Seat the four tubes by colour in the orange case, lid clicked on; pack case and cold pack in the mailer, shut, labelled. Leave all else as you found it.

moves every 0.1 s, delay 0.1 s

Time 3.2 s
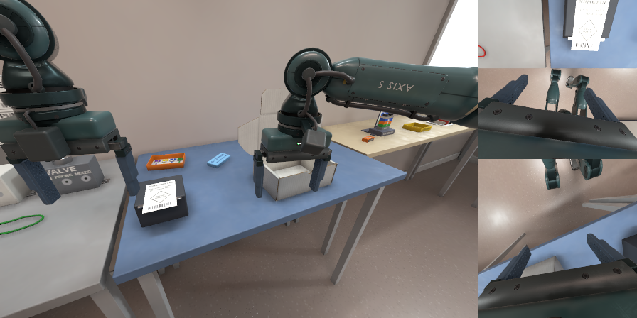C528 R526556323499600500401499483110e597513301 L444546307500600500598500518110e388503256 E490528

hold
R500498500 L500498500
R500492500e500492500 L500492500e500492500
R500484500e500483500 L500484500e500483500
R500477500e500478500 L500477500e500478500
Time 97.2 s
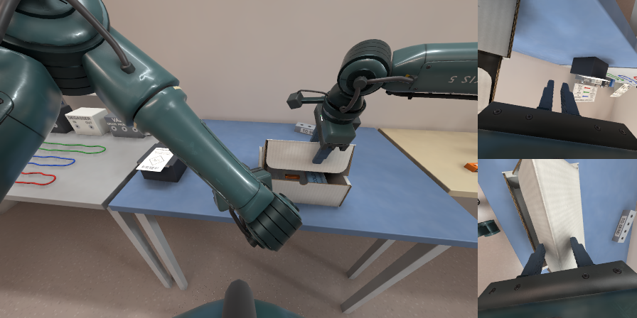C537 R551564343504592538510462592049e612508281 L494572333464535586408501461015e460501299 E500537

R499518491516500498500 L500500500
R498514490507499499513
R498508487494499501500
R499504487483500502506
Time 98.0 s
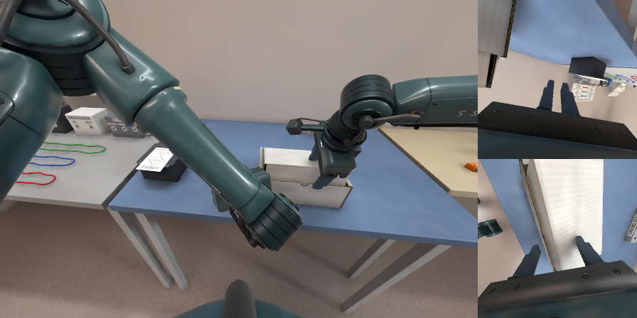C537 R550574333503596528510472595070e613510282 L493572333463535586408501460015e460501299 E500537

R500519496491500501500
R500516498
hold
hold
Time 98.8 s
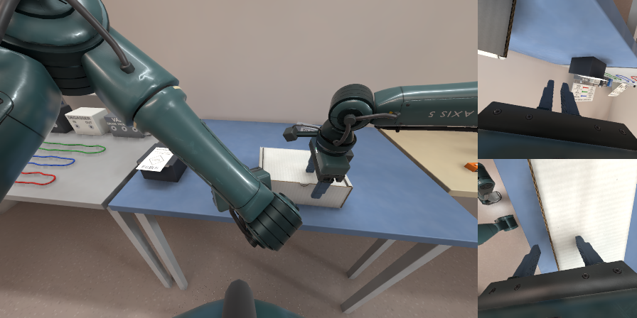C537 R550580332502598517510483598070e612513284 L493572333463535586408501460015e460501299 E500537

R500507500
hold
hold
hold
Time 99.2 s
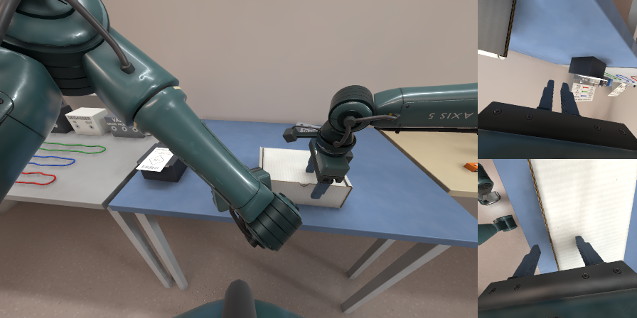C537 R550581332502598518510481598070e612513284 L493572333463535586408501460015e460501299 E500537

R500502500 L499492502498500501500
R500497500 L496483503496502503503
R500488500 L489475504492506507500
R501478500 L483472505487510511504
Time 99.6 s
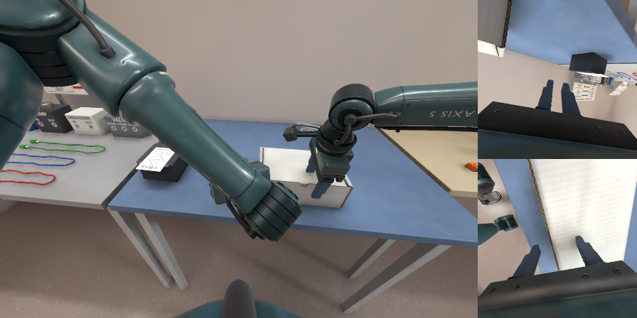C537 R550580332502599517510483598069e612513284 L492568333464538585407496462018e457498297 E500537

R506473499 L478473507482515513500
R514472498 L475477508479518514503
R524478497e514497481 L473483508480522514500e436488478
R532483497e518501477 L474487509483525513503
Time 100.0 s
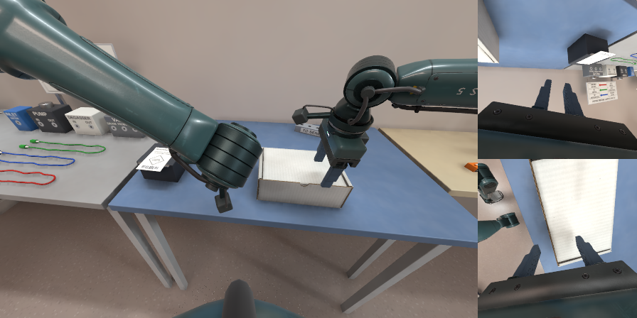C537 R556568331501599517510483598069e616510278 L481556337477556580405469494024e429488288 E500537

R536487496 L475491510487528512500
R537488496 L475494510490530510503
R535489496 L476498510494531509500
R533489497500500499500 L476501510496532508500e443526472
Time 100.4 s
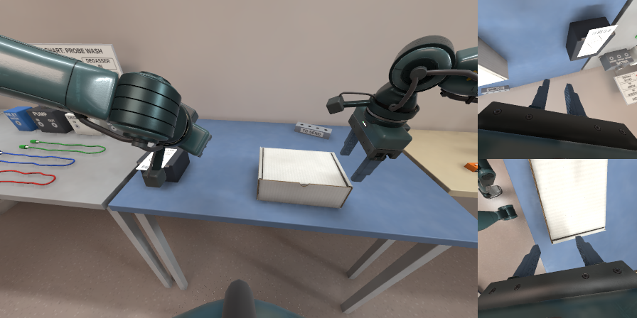C537 R569563330501599517510483598069e622513270 L472553340497565576415459532030e408491281 E500537

R528491497 L476503509499532507500e447532470
R523493498 L475505507502532506506e449544471
R516495498 L472509503505531507500e450556470
R511496499 L468512500508530508505e458557466
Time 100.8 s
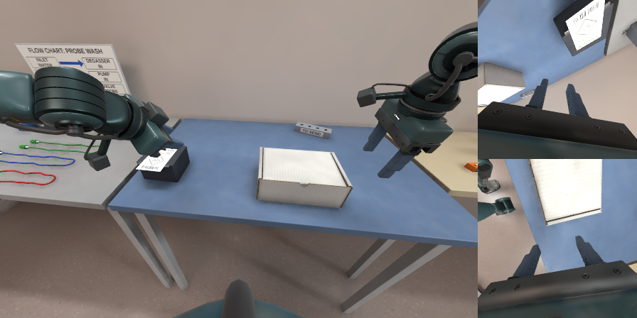C537 R580560328501599517510483598069e627517263 L462555344525566571442452565036e385505269 E500537

L464516497512528509500e465556459
R502499500 L462519494516525509505e472555453
R500500500 L461521491518521510500
L462523489518517510500
